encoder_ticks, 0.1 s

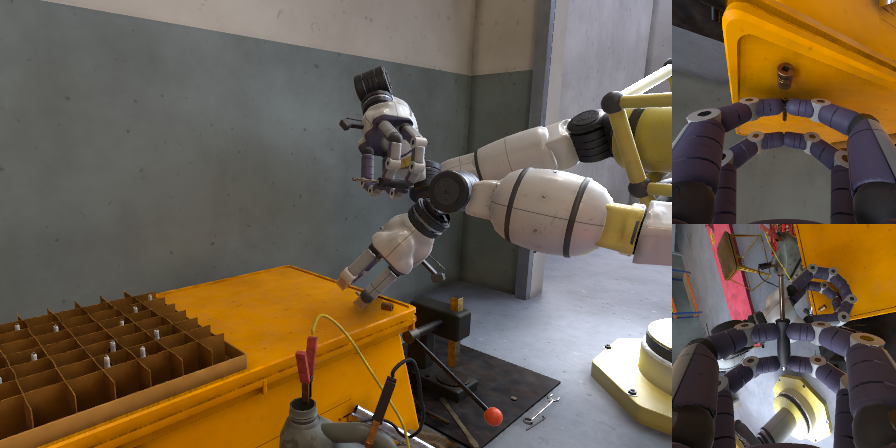R joints 72 56 -20 104 100 -94 139, 784 -404 561, 23 63 -74, -7 -75 -66, 8, tips 30 -17 208, 29 16 209, -29 18 209, -29 -18 209. L joints 90 -15 -72 58 -123 56 101, 880 -429 320, 31 -59 -75, 85 52 -5, 3, tips 30 15 211, 29 -13 211, -29 -9 209, -29 10 209. Torso joints 75. Camera 1464 440 675, -51 -84 -18, -85 52 1
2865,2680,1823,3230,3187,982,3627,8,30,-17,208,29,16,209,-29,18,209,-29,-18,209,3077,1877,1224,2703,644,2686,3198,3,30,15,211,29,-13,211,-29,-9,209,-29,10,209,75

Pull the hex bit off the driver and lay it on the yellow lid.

2865,2680,1823,3230,3186,983,3627,0,30,3,195,29,-19,183,-29,-17,185,-29,17,187,3077,1875,1230,2693,660,2691,3183,9,30,19,211,29,-17,211,-29,-12,208,-29,13,209,75
